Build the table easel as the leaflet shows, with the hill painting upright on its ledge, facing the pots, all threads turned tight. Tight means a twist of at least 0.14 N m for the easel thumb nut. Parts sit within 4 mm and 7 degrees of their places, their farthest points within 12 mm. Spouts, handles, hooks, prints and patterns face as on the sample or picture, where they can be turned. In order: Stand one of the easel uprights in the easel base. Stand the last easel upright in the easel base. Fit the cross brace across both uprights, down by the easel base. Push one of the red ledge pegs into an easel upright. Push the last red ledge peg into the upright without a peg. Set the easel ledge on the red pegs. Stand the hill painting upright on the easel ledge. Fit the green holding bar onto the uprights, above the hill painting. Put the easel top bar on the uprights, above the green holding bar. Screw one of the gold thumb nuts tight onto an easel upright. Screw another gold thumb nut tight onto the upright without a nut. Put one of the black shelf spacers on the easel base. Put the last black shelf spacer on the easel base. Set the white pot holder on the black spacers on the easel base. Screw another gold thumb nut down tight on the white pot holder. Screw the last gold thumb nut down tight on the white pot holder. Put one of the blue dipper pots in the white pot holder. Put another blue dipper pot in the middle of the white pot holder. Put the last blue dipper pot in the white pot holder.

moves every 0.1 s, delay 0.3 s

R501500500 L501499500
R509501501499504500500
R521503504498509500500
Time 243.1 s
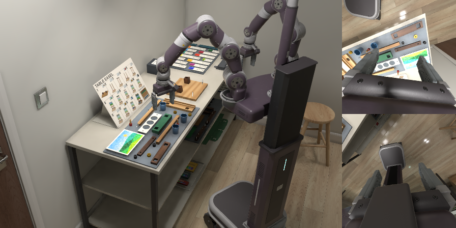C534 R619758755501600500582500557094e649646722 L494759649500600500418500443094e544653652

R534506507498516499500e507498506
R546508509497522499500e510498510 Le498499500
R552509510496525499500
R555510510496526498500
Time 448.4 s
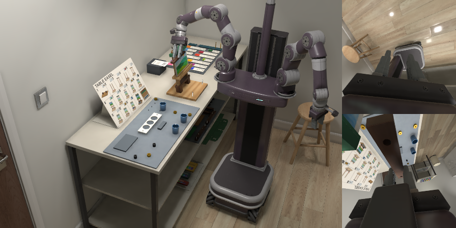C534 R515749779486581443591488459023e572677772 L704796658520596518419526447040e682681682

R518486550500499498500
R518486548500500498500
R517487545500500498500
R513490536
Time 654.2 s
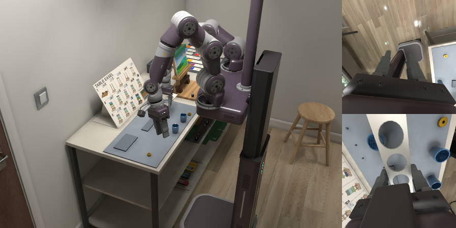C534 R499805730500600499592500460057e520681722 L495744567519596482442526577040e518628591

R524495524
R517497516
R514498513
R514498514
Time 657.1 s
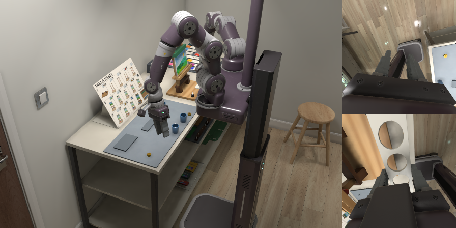C534 R558806790500600499592500461057e566684763 L495744567519596481442526577040e518628591

R481513516
R480513517
R484513513
R491512507
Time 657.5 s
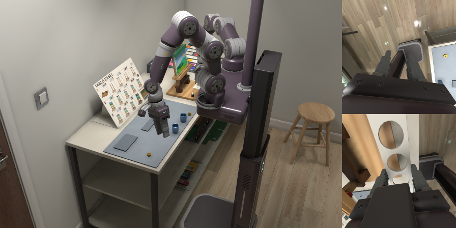C534 R553809794500600499592500461057e563690763 L495744567519596482442526577040e518628591

R496512503
R499510501
R500506500
hold
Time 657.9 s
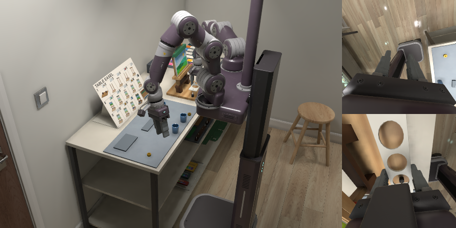C534 R548815798500600499592500461057e561699763 L495744567519596481442526577040e518628591

hold
hold
hold
R501500500
R501502501
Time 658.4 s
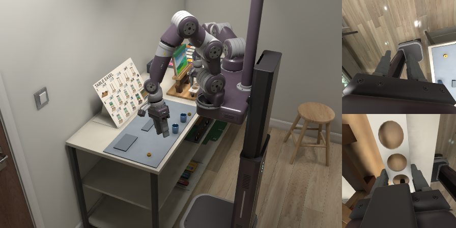C534 R547817798500600499592500461057e561701763 L495744567519596481442526577040e518628591

R501504500
R501505499
R501504499
R501503499
hold
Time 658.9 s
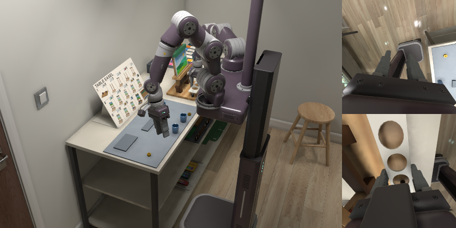C534 R548819798500600499592500461057e561703763 L495744567519596481442526577040e518628591

R500500499
hold
hold
hold
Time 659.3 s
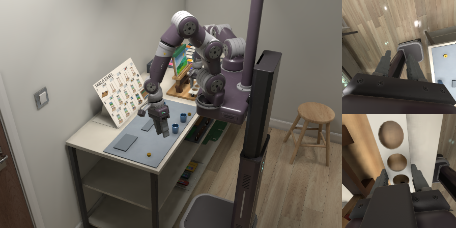C534 R548820798500600499592500461057e561704763 L495744567519596481442526577040e518628591

R501501500
R501503500
R501504499
R501504499
R501504499
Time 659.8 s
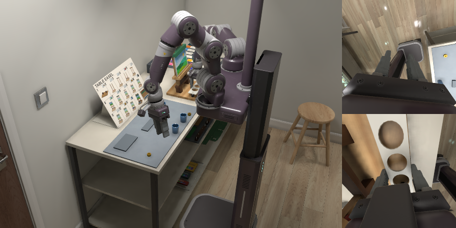C534 R548821798500600499592500461057e561705763 L495744567519596481442526577040e518628591

R500504499
R501499499
hold
R500499500
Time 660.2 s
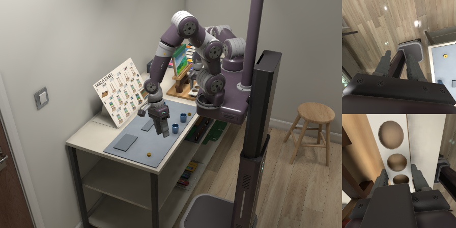C534 R548823799500600500592500461057e561707763 L495744567519596482442526577040e518628591

hold
hold
hold
R501499499500500500517
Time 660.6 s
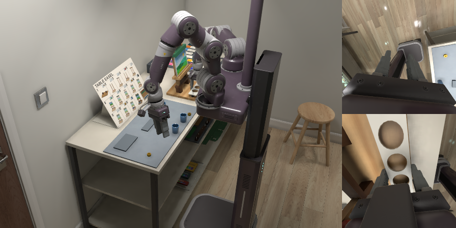C534 R548823799500600499592500461057e561707763 L495744567519596481442526577040e518628591

hold
hold
hold
R500497499
R500489499
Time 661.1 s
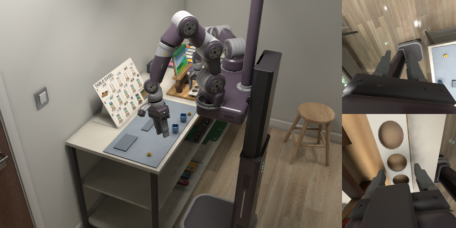C534 R548823798500600499592500461074e561707763 L495744567519596481442526577040e518628591

R500480498500499500486
R499478490500492500500
R497483480500483500500
R495491473500476500500
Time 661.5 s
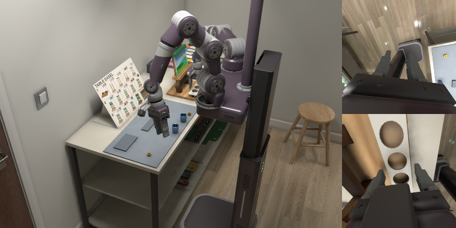C534 R547819798500600500592500462070e561702763 L495744567519596481442526577040e518628591

R494498468500472500500
R493501466500470500500
R493501466500470500500
R494501466500471499500
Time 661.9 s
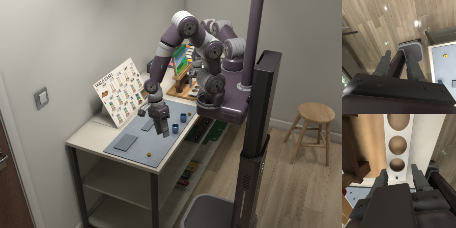C534 R545815788500600500600500493060e557694761 L495744567519596481442526577040e518628591

R494501466499471499500
R494501466499471500500
R494501466500471500500
R493501466500471500500
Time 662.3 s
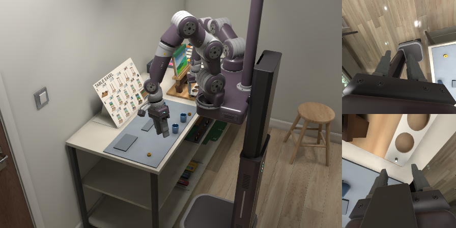C534 R542815773501600500593500538060e552691756 L495744567519596481442526577040e518628591

R493501466500471500500e486499485
R494501467500471500500e488499482
R494501467500471500500e487500482
R494501466500471500500e484500483
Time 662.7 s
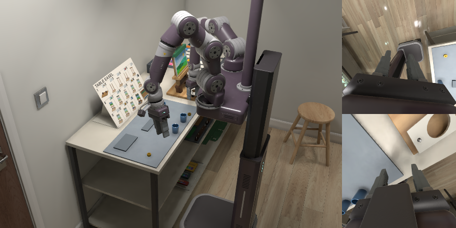C534 R539816759500600500568500574060e545689750 L495744567519596481442526577040e518628591

R494501465500471500500e482500482
R495502465500470500500e479501484 Le500499499
R495502467500471500500
R495501472500475500500
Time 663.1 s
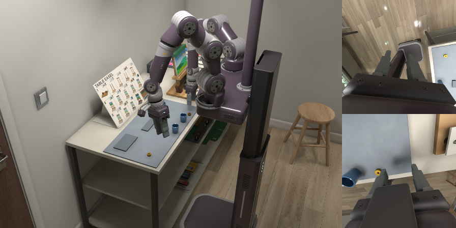C534 R536817745500600500530500595060e539689742 L495744567519596481442526577040e517628591

R496500477500480500500
R497499486500488501500
R500499495499495500500
R501500500499499500500
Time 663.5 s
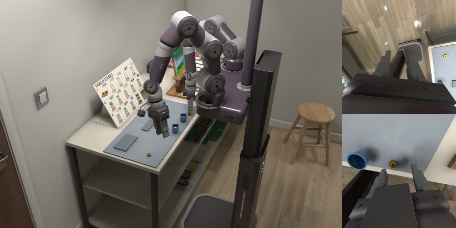C534 R534817733501600501493499600060e532690734 L495744567519596481442526577040e517628591

hold
hold
hold
hold
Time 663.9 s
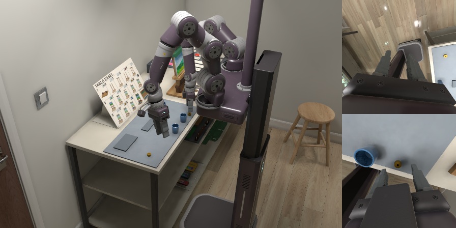C534 R534817731500600500488500599060e531690733 L495744567519596482442526577040e517628591

R502504498500500500478
R502509497
R501512498
R501513499
R501513499
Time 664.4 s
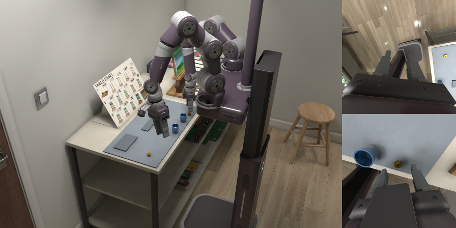C534 R534819731501600500488500599038e531692733 L495744567519596482442526577040e517628591

R501512499
R501512499
R501511500
R501506500
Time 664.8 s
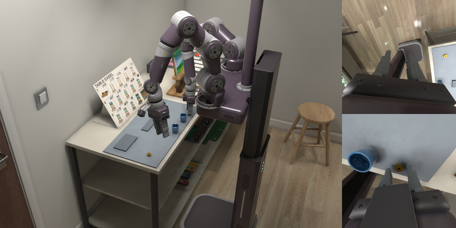C534 R534825730501600500488500599038e531698733 L495744567519596482442526577040e517628591

hold
hold
R501499500500501501462
hold
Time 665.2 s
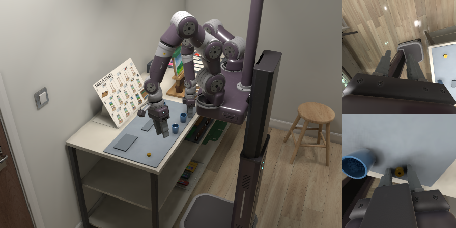C534 R534828730501600500488500599038e531701733 L495744567519596482442526577040e517628591

hold
hold
R501498500
R500492500
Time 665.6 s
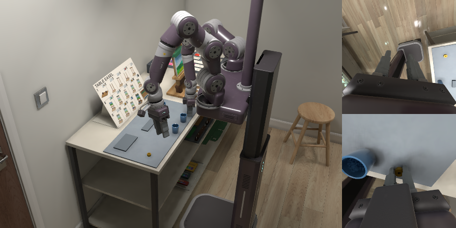C534 R534828730500600500489500599019e531701733 L495744567519596482442526577040e517628591

R501485500
R502481500
R501479500
R501481499
R501486499
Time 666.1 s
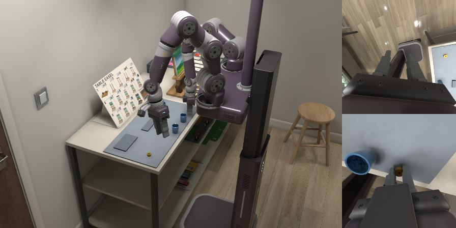C534 R534823730500600500489500599019e531696733 L495744567519596482442526577040e517628591

R501492500
hold
hold
hold
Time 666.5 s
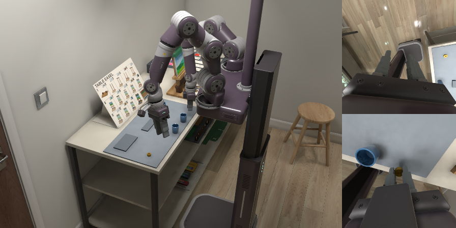C534 R534817730500600500489500599019e532690733 L495744567519596482442526577040e517628591

hold
R503498511501496500500
R504496524501493500500
R506493536500489500500
R508492544500487500500
